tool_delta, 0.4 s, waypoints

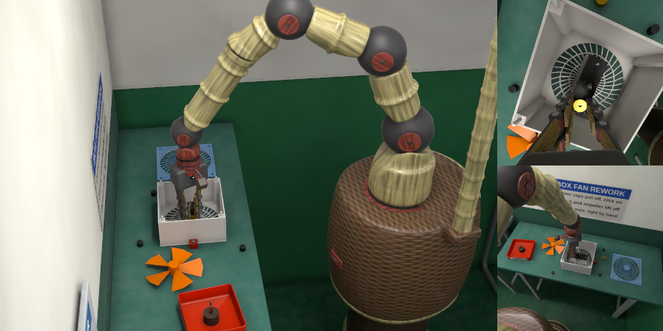R -157 1286 1540, 0 100 -1, 85 0 53, 22. Base. Camera 1344, 0 59 81, 100 0 0

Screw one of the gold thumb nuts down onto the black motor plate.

R500500500499500603510 B500500500
